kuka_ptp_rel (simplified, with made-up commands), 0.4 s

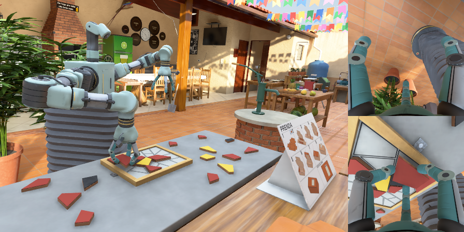R joints 75 88 -84 120 -115 96 33, 324 -424 53, -3 15 -99, -85 51 11, 50, tips 0 -33 146, 30 17 146, -28 17 146. L joints 117 58 -92 119 -112 125 -56, 391 280 253, 0 0 -100, 26 -97 0, 142, tips 0 82 147, 71 -41 147, -71 -41 147. Torso joints 306. Base. Camera 556 -1317 454, -5 97 -23, 100 7 6

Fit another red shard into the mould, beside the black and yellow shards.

R: PTP_REL {A1 -1.43, A2 -0.33, A3 -0.75, A4 -0.36, A5 -0.12, A6 -2.42, A7 0.87}
R: GRIP(35.8)
R: SET_thumb({thumb_x 0.0, thumb_y -1.8, thumb_z 1.0})
R: SET_index({index_x 3.1, index_y 1.4, index_z 1.2})
R: SET_middle({middle_x -3.7, middle_y 1.8, middle_z 1.2})
